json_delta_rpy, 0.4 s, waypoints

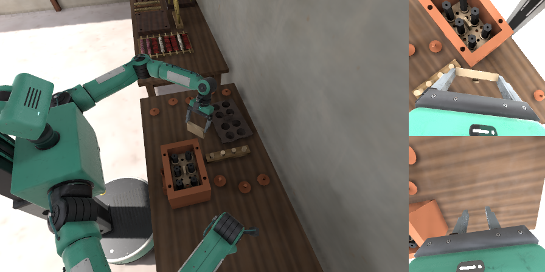R 504 -489 925, 0 1 -100, -18 -98 -1, 40. L 607 22 954, -36 -23 -90, -55 84 0, 99. Base. Camera 393 -575 1788, 22 52 -83, 92 -39 0

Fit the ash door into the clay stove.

{"right": {"position": {"x": 0.4, "y": 0.0, "z": 1.2}, "rotation": {"roll": -0.1, "pitch": 0.0, "yaw": 0.0}}, "left": {"position": {"x": -53.0, "y": -28.3, "z": 13.8}, "rotation": {"roll": -0.5, "pitch": 0.5, "yaw": 26.9}, "grip": 0.79}, "base": {"forward": 0.1, "left": -0.1, "turn_left": 0.0}}
